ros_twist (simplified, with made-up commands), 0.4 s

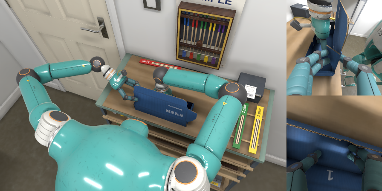R 409 -13 877, -4 -2 -100, 34 -94 1, 67, tips 0 -42 146, 12 43 146, -12 41 147. L 364 97 974, -12 -84 -52, -99 3 16, 22, tips 0 19 145, 12 -22 147, -12 -18 146. Base. Camera -128 -234 1855, 48 29 -83, 39 -92 -9

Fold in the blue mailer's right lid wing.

right_twist: {linear: {x: 0.000, y: 0.000, z: 0.000}, angular: {x: 0.00, y: 0.00, z: 0.00}}
right_gripper: {position: 0.052}
right_thumb: {thumb_x: 0.000, thumb_y: 0.002, thumb_z: 0.000}
right_index: {index_x: 0.000, index_y: -0.003, index_z: 0.002}
right_middle: {middle_x: 0.000, middle_y: 0.000, middle_z: 0.000}
left_twist: {linear: {x: -0.007, y: -0.012, z: 0.000}, angular: {x: 0.00, y: -0.03, z: 0.04}}
left_gripper: {position: 0.012}
left_thumb: {thumb_x: 0.000, thumb_y: -0.018, thumb_z: 0.001}
left_index: {index_x: 0.000, index_y: 0.000, index_z: 0.000}
left_middle: {middle_x: 0.000, middle_y: 0.016, middle_z: 0.001}
cmd_vel: {linear: {x: 0.000, y: 0.000}, angular: {z: 0.000}}
